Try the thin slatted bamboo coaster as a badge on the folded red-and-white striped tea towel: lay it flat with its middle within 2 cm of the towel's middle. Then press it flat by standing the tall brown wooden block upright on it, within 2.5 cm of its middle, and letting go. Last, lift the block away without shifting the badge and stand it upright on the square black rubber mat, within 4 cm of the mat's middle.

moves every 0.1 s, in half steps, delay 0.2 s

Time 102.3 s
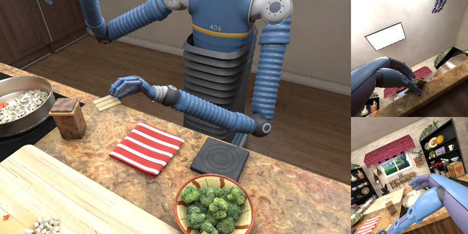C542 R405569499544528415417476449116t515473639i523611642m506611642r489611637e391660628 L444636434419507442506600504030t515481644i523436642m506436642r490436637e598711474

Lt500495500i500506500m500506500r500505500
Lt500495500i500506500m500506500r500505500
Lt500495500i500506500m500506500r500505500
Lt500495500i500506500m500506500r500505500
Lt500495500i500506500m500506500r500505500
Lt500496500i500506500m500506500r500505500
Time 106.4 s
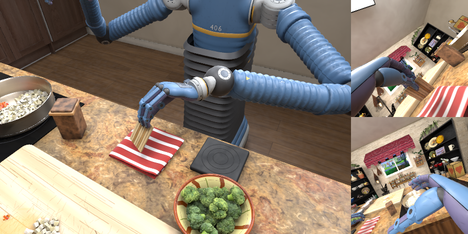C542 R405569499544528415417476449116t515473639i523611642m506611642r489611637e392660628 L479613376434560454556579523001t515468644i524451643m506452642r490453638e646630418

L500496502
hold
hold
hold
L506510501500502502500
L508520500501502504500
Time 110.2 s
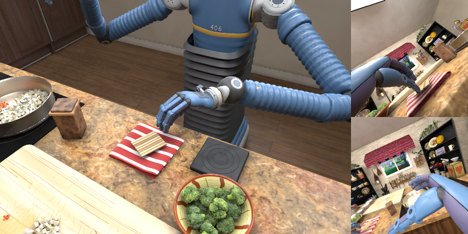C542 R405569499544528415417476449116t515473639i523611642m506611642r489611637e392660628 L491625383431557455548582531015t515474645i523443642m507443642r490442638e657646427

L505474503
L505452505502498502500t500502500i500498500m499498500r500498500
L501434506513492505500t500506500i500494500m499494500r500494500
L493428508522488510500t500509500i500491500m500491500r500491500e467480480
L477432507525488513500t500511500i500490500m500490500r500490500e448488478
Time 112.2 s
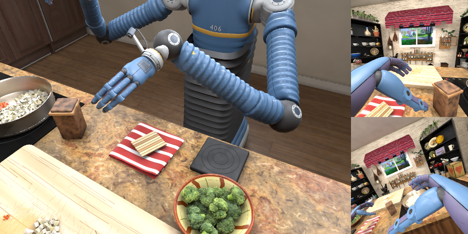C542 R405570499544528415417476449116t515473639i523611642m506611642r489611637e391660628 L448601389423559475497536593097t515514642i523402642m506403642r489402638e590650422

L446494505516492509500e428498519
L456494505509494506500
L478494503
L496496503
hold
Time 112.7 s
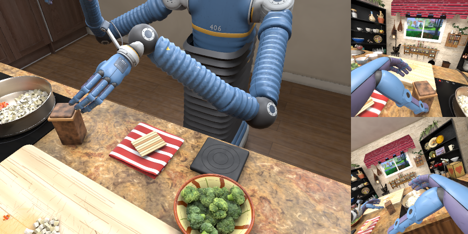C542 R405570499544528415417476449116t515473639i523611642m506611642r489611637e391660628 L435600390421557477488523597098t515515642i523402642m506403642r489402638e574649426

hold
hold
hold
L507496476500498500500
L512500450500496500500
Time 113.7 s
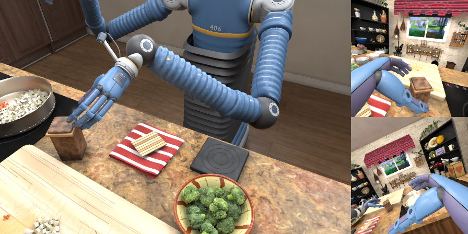C542 R405569499544528415417476449116t515473639i523611642m506611642r489611637e391660628 L436607376423558473484523596098t515515642i523402642m506403642r489402638e576651425

L464546502e475514516
L464530504e470508514
L472522502500498500500i500501500e474506512
L484508501
hold
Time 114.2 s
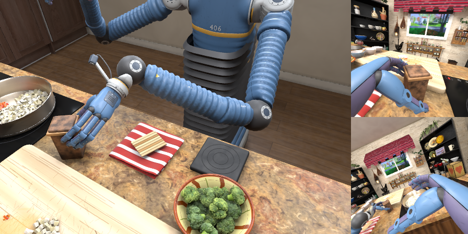C542 R405570499544528415417476449116t515473639i523611642m506611642r489611637e391660628 L427620376423558472483523596098t515515642i523401642m506402642r489402638e571655429

Li500501500
Lt500499500i500502500m500502500r500501500
Lt500497502i500505500m500505500r500505500
Lt500495502i500508500m500508500r500508500
Lt500490500i500500501m500510500r500510500
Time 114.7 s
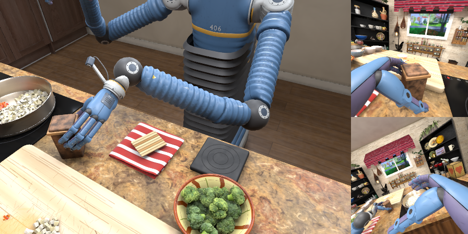C542 R405569499544528415417476449116t515473639i523611642m506611642r489611637e391660628 L426621376423558472482523596095t515514642i523404642m506405642r489404638e571655430

Lt500489499i500497500m500510499r500510500
Lt500492500m500510500r500510500
Lt500493498m500499500r500505500
Lt500494499m500496500r500504500
Lt500502500i500504500m500504499r500497500
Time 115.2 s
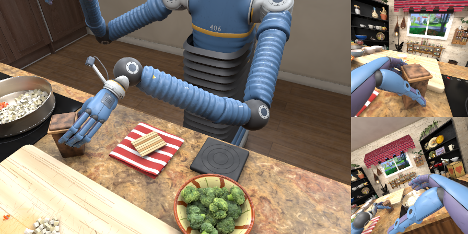C542 R405570499544528415417476449116t515473639i523611642m506611642r489611637e391660628 L426621376423558472482523596077t515503643i523404642m506416643r490419638e571655429

Lt500491503i499511500m500509499
Lt501478504i499517499m500511498
Lt501474503i499514499m500509498r500503499
Lt501477502i500512499m500513497r500505499
Lt501480502i499513499m500515497
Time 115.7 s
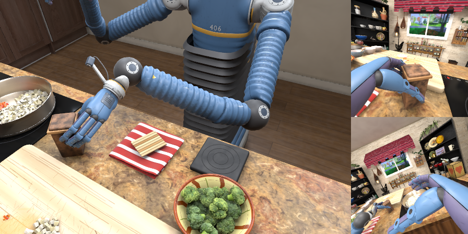C542 R405570499544528415417476449116t515473639i523611642m506611642r489611637e391660628 L426621376423558472482523596065t515495645i522413642m506416642r489417638e571655430

Lr500504500
Lt500481501
hold
L502492502
L502472502
L506450501
L520432500e497468486
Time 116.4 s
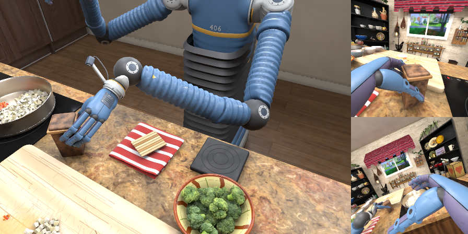C542 R405570499544528415417476449116t515473639i523611642m506611642r489611637e391660628 L426619376423558472482523596065t514496645i522414642m506417643r489418638e570654429

L539430500e513470483
L567444498500502500500e539488482
L589472497e566510484
L603490495500502500500e581522485
L604494497500504502500e585522488
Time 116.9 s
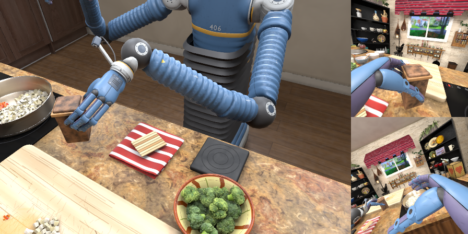C542 R405570499544528415417476449116t515473639i523611642m506611642r489611637e391660628 L439606376423558473483523596065t514496645i522414642m506417643r489418638e578650425

L604496498e586520492
L602496499500502500500e587518496
L598494498e583514497
L591498497500502500500e578514500
L579500498500502500500e570512502
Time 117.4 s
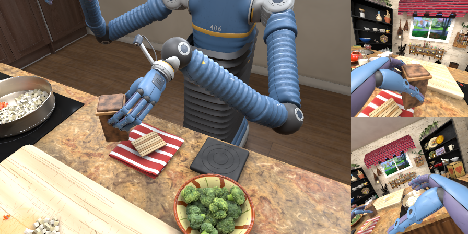C542 R405569499544528415417476449116t515473639i523611642m506611642r489611637e391660628 L466605375422557474485523596065t514496645i522414642m506417643r489418638e602655422

L567508500
L549516500500502500500
L529524500
L512516499
L506504499
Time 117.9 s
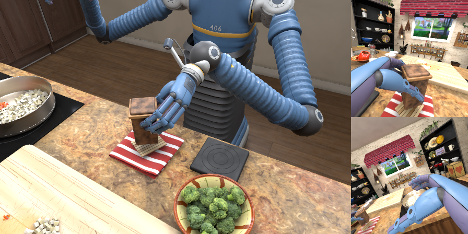C542 R405569499544528415417476449116t515473639i523611642m506611642r489611637e391660628 L481609375422557475486523596065t514496645i522414642m506417643r489418638e617659424

hold
hold
L504508501t501481502i500511499m500513497
L505520503
L505522503
L502514502
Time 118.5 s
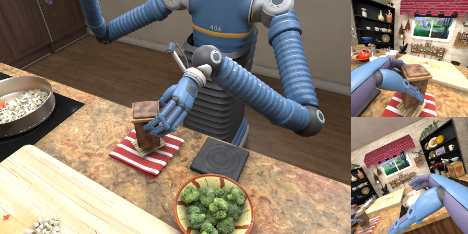C542 R405569499544528415417476449116t515473639i523611642m506611642r489611637e391660628 L482612374422557475486523596065t514496645i522414642m506417643r489418638e619661425

L502506502
hold
hold
L502498500t501486501i500509499m500510498r500502500
Lt500496501i500503500m500504500r500501500
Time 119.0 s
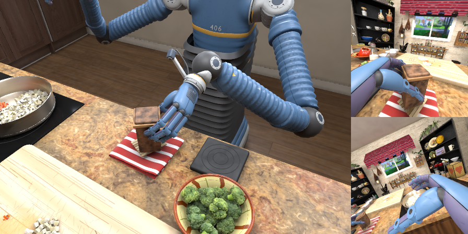C542 R405570499544528415417476449116t515473639i523611642m506611642r489611637e391660628 L482615374422557475486523596065t515496645i523414642m506417643r489418638e620663426

Lt500500501i500499500m500499500r500499500
Lt500500502
Lt500500499i500499500m500499500r500499500
Li500499500m500499500r500498500
Lt500505498i500496500m500496500r500496500
Lt500510499i500491500m500491500r500490500
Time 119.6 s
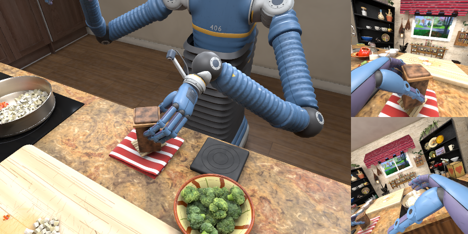C542 R405570499544528415417476449116t515473639i523611642m506611642r489611637e391660628 L482616374422557475486523596069t514498645i523413642m506416643r489417638e620663426

Lt501517497i500490500m500487499r500487500
Li500494500m500491499r500489500
Lt500510498
Lt500504499
Lt500500499
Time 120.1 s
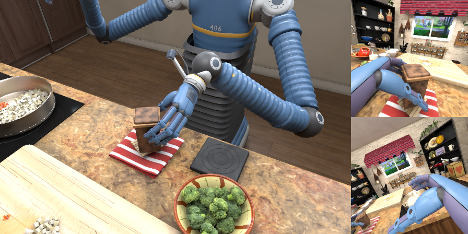C542 R405569499544528415417476449116t515473639i523611642m506611642r489611637e391660628 L482616374422557475486523596099t515516642i523402642m506402642r489402638e620663426

Lt500500499
L504494501t500499499
L516486501e511490496
L531478500
L543470499
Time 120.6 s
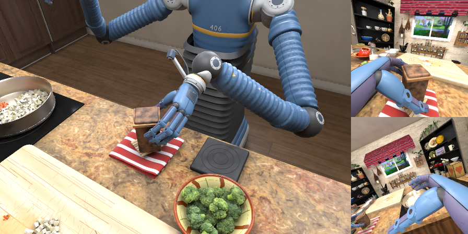C542 R405570499544528415417476449116t515473639i523611642m506611642r489611637e391660628 L483615374422557475486523596098t515515641i523402642m506402642r489401638e621662426

L547468500
L543468499
L536474498
L522482499
hold
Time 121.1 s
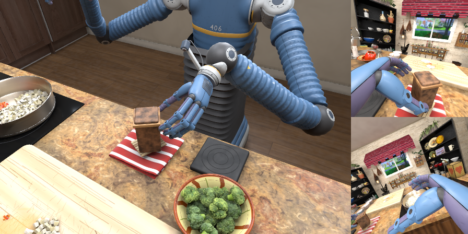C542 R405569499544528415417476449116t515473639i523611642m506611642r489611637e391660628 L493608374422557475486523596098t515515641i523402642m506402642r489401638e628659425

hold
hold
L488510501500488500500
L471522500500480500500e453512500
L461528500500480498500
L463524498500484498500
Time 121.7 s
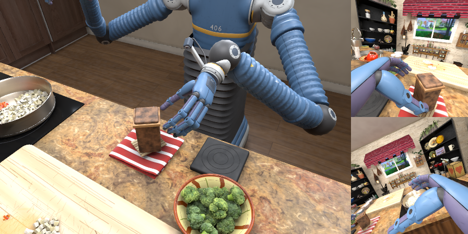C542 R405569499544528415417476449116t515473639i523611642m506611642r489611637e391660628 L492609374423557471481523596098t515515641i523402642m506402642r489401638e624660425

L467520499500490500500
L475516499
L490506500
hold
L502496502
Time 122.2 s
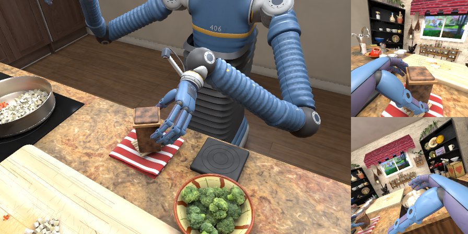C542 R405570499544528415417476449116t515473639i523611642m506611642r489611637e391660628 L483615372427558464472523593098t515515641i523402642m506402642r489401638e615662426

Lt500497502i500503500m500504500r500503500
Lt500494502i500507500m500507500r500506500
Lt500489500i500509500m500510500r500509500
Lt500488500i500510500m500510500r500510500
Li500510500m500510500r500510500
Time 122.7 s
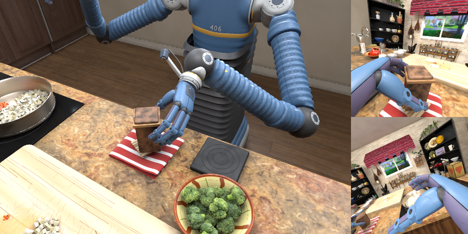C542 R405570499544528415417476449116t515473639i523611642m506611642r489611637e391660628 L483615373427558464472523593084t515508643i523409642m506409642r489407638e615662426

Li500505500m500505500r500510500
Li500505500m500505500r500505500
Lt500504499i500501500m499500500r500505500
Lt500494504i500507499m500503499r500502499
Lt500480506i499513498m500506499r500503499
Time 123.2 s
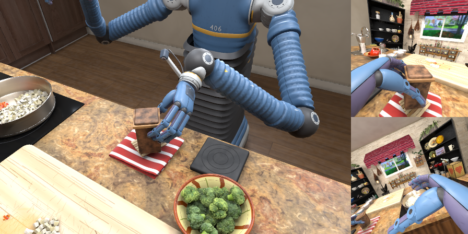C542 R405569499544528415417476449116t515473639i523611642m506611642r489611637e391660628 L483615373427558464472523593072t515505642i523418642m506419642r489419638e615662426

Lt500472504i499516497m500508498r500505499
Lt500478502i499516497r500506499
Lt500479500i499517496m500508498r500506499
Li499517497
hold
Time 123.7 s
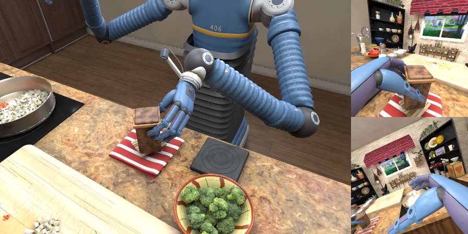C542 R405570499544528415417476449116t515473639i523611642m506611642r489611637e391660628 L483615373427558464472523593061t515498646i523422642m506422641r489422637e615662426

Li499516497m500507499
hold
L504484499
L506460499e492480490
L523444495e503470487
L551444489e528474488
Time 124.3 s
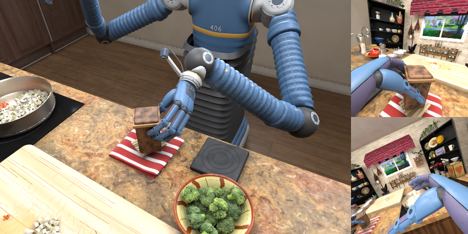C542 R405570499544528415417476449116t515473639i523611642m506611642r489611637e391660628 L483612372427558464472523593065t514502644i523421642m506421642r489421637e614661425

L576458482e556484494
L594480478500502500500e578494504
L603490474e592498511
L605496474500502500500e595500517
L601498475t502475503r501505499e594498519
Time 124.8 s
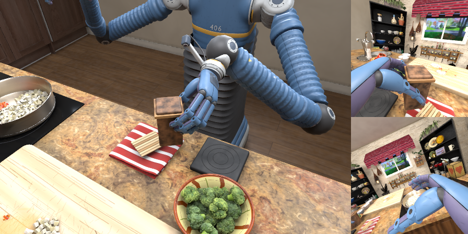C542 R405569499544528415417476449116t515473639i523611642m506611642r489611637e392660628 L503604367427558464473523593065t514502644i523421642m506421642r489421637e631656424

L597498475500502500500e590496522
L587502477e583498523
L574510482e573500525
L554522486
L531532493
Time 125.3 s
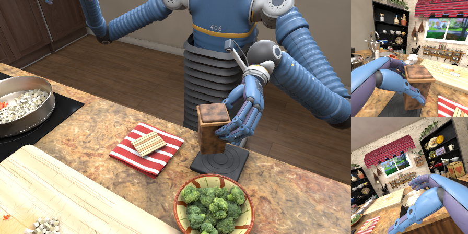C542 R405569499544528415417476449116t515473639i523611642m506611642r489611637e392660628 L527606361426558465474523594065t515502644i523421642m506421642r490421637e655655430

L512530499
L504514501
hold
hold
hold
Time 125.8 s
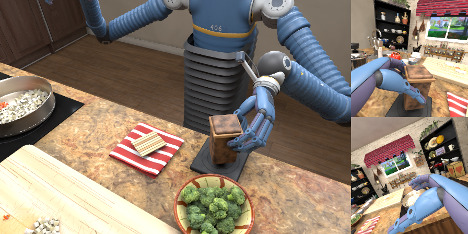C542 R405569499544528415417476449116t515473639i523611642m506611642r489611637e392660628 L531612360426558465474523594065t515502644i523421642m506421642r490421637e660657434

hold
hold
L500496502
hold
L500496502
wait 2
L504508501500502502500
L504518499
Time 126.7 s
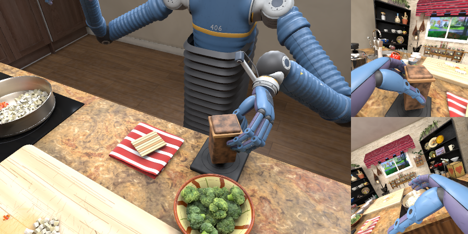C542 R405569499544528415417476449116t515473639i523611642m506611642r489611637e392660628 L530612360426558465474523594065t515502644i523421642m506421642r490421637e660657433

L504522499
L504516501498502502500
L502506502
L502500502500500500500
L502498502
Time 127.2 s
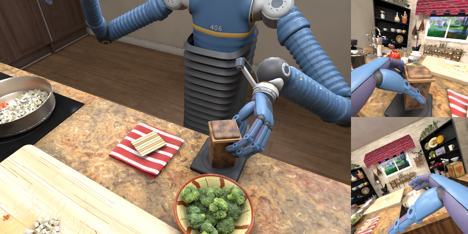C542 R405570499544528415417476449116t515473639i523611642m506611642r489611637e392660628 L530617360425557466475523594065t515502644i523421642m506421642r490421637e662660436

hold
Lt501482503i499513498m500506499r500503500
Lt500494501i500504499m500502499r500501500
Lt500501501i500499500m500499500r500499500
Lt500501502
Lt500498501m500499500r500499500
Lt500500498i500499500m500499500r500499500
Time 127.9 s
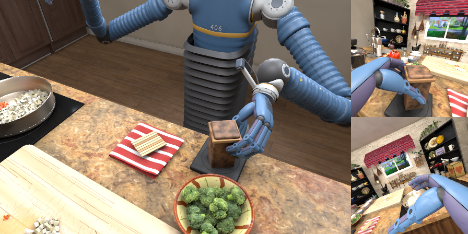C542 R405570499544528415417476449116t515473639i523611642m506611642r489611637e392660628 L530617360425557466475523594068t516503645i523420642m506420642r490420638e661660436

Lt499505498i500497500m500497500r500497500
Lt499509499i500492500m500492500r500491500
Lt500515498i500485500m500485500r500485500
Lt500515497i500486500m500486500r500485500
Lt500508498i500492500
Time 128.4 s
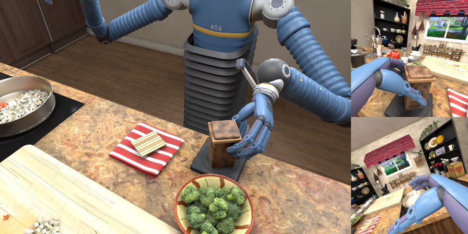C542 R405569499544528415417476449116t515473639i523611642m506611642r489611637e392660628 L530617360425557466475523594081t515509644i523413642m506414642r490413638e661660436

Lt500501499
hold
Lt500498500
L504496501t500498500
L519486502t500498500
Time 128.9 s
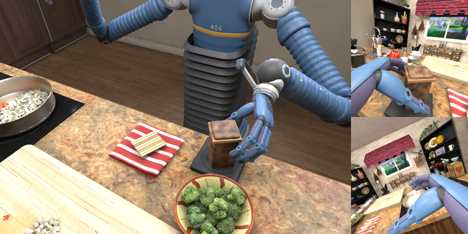C542 R405569499544528415417476449116t515473639i523611642m506611642r489611637e392660628 L530617360425557466475523594101t515519641i523402642m506402642r490401638e661660436

L536472505t500498500e529480502
L552458505e544470503
L562448505e546466507
L566440504e546462507
L567432506e546458507
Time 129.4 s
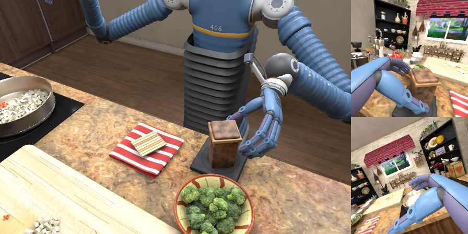C542 R405570499544528415417476449116t515473639i523611642m506611642r489611637e392660628 L538611360425557466475523594098t515516641i523402642m506402642r490401638e670654437

L559436506e540460504
L550438504
L542448503
L533458503
L519474502
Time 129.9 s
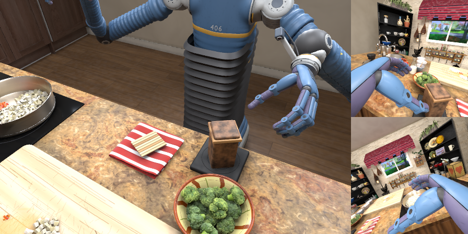C542 R405569499544528415417476449116t515473639i523611642m506611642r489611637e391660628 L554595361425557466475523594098t515516641i523402642m506402642r490401638e680644438

hold
hold
hold
hold
hold
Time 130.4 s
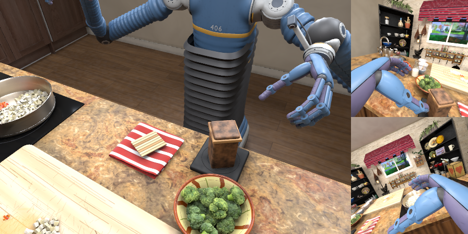C542 R405569499544528415417476449116t515473639i523611642m506611642r489611637e391660628 L557591362425557466475523594098t515516641i523402642m506402642r490401638e682642438

hold
hold
hold
hold
hold
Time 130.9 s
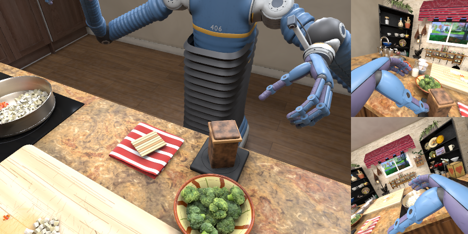C542 R405569499544528415417476449116t515473639i523611642m506611642r489611637e391660628 L557591362425557466475523594098t515516641i523402642m506402642r490401638e682642438

done
